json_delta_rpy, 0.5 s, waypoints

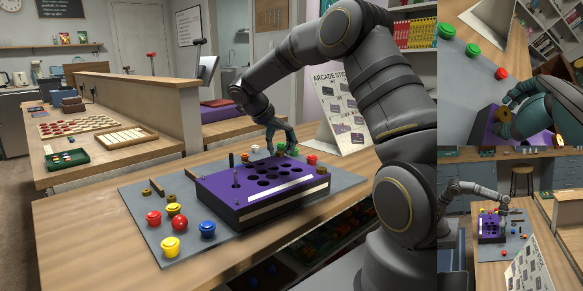R 501 -144 80, 0 0 -100, -33 -94 0, 30, tips 12 18 105, 20 61 106, 6 60 105. Base. Camera -64 377 358, 83 -47 -31, -51 -86 -6

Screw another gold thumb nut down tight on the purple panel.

{"arm": {"position": {"x": -0.7, "y": 0.1, "z": 0.3}, "rotation": {"roll": 0.1, "pitch": 0.3, "yaw": 62.8}, "grip": 0.37, "thumb": {"thumb_x": 0.2, "thumb_y": 0.1, "thumb_z": 0.0}, "index": {"index_x": 0.0, "index_y": 0.1, "index_z": 0.0}, "middle": {"middle_x": 0.0, "middle_y": 0.2, "middle_z": 0.1}}, "base": {"forward": -0.1, "left": 0.2, "turn_left": 0.0}}
